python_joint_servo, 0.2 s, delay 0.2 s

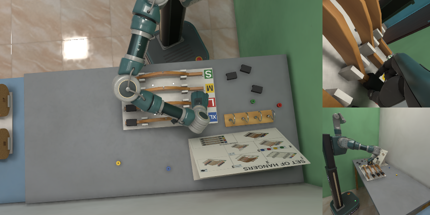R joints 73 47 -99 89 118 -77 -131, 436 -135 821, 9 23 -97, -93 36 0, 14, tips 15 27 124, 15 67 125, 7 45 63, -10 43 56, -22 42 51. Torso joints 710. Base. Camera 540 -372 2119, -12 5 -99, 44 90 -1
arm.servo_j([1.271, 0.814, -1.721, 1.545, 2.062, -1.346, -2.287])
arm.gripper.move(0.014)
arm.move_thumb(0.015, 0.027, 0.124)
arm.move_index(0.015, 0.067, 0.125)
arm.move_middle(0.007, 0.045, 0.063)
arm.move_ring(-0.010, 0.043, 0.056)
arm.move_little(-0.022, 0.042, 0.051)
torso.move(0.710)
base.move(0.000, 0.000, 0.000)

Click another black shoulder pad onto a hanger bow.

arm.servo_j([1.266, 0.809, -1.720, 1.538, 2.058, -1.351, -2.290])
arm.gripper.move(0.000)
arm.move_thumb(0.021, 0.068, 0.104)
arm.move_index(0.023, 0.025, 0.103)
arm.move_ring(-0.010, 0.043, 0.057)
arm.move_little(-0.022, 0.041, 0.051)
torso.move(0.709)
